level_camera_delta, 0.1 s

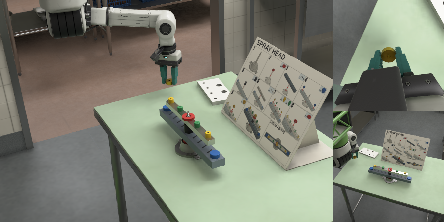R -44 868 1854, 0 100 0, 93 0 -37, 33. Base. Camera 935, -3 47 88, 100 6 0

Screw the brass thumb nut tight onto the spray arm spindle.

R508472453499504500489 B500500500
